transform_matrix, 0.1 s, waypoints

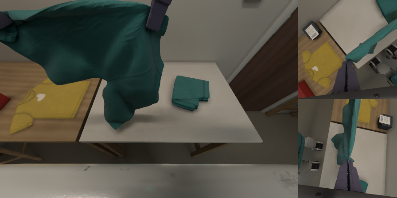R 367 -10 1222, 16 30 -94, 99 -2 16, 3. L 363 267 1228, 24 0 -97, -51 -85 -13, 3. Base. Head 0 54. Camera 142 0 1291, 58 0 -81, 0 -100 0
right matrix: -0.032 0.987 0.161 0.367 0.953 -0.018 0.301 -0.010 0.300 0.163 -0.940 1.222; gripper: 0.003
left matrix: 0.824 -0.513 0.241 0.363 -0.528 -0.849 -0.002 0.267 0.206 -0.126 -0.970 1.228; gripper: 0.003
base: 0.000 0.000 0.000
head: 0.001 0.950

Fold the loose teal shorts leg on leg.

right matrix: -0.024 0.989 0.149 0.361 0.957 -0.020 0.289 -0.007 0.289 0.150 -0.946 1.217; gripper: 0.000
left matrix: 0.826 -0.511 0.239 0.355 -0.528 -0.849 0.006 0.270 0.200 -0.131 -0.971 1.220; gripper: 0.000
head: 0.017 0.943
